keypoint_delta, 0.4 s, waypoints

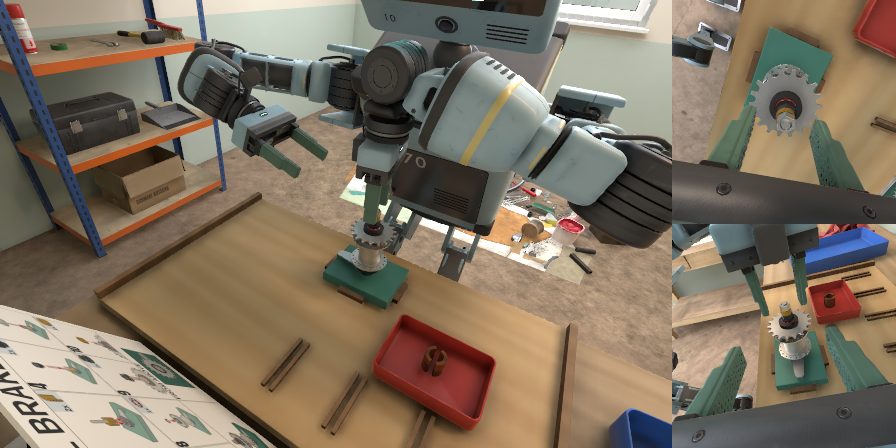R -31 276 562, 81 34 -48, -51 -1 -86, 74. L 86 316 491, 1 100 0, -39 1 -92, 50. Base. Camera 495, 4 59 81, 100 -6 0

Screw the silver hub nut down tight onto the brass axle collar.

R500500500500500500500501500 L503476498502501499498501501 B500500500
